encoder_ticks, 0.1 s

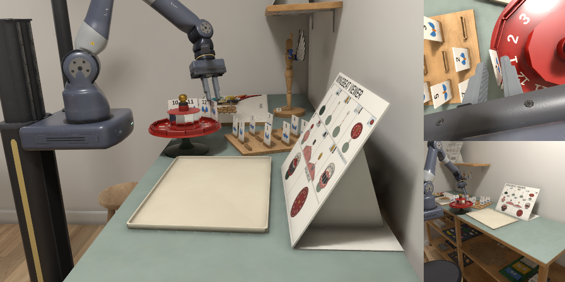R joints -18 30 101 -32 50 -78, 475 44 172, 19 -37 -91, -89 -46 0, 20. Torso joints 585. Base. Camera 627 -1249 398, -12 95 -28, 99 11 -5
1838,2395,3192,1682,2614,1164,20,585,0,0,2048

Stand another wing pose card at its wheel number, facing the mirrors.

1854,2364,3152,1739,2665,1093,20,584,0,0,2048
